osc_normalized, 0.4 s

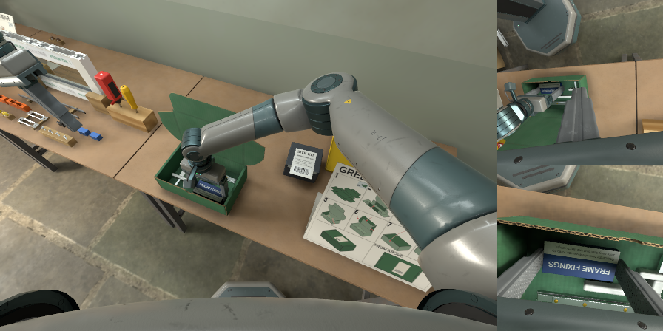R 500 138 17, 0 0 -100, 40 92 0, 109. L 511 421 338, -12 -29 -95, 38 87 -31, 0. Base. Head 0 56. Camera 127 4 738, 56 0 -83, 0 -100 0

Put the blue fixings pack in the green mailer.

[-0.001, 0.004, -0.004, 0.001, 0.004, -0.002, -0.87, 0.000, 0.000, 0.000, 0.000, 0.000, 0.000, 1.00, 0.000, 0.000, 0.000, 0.000, 0.000]
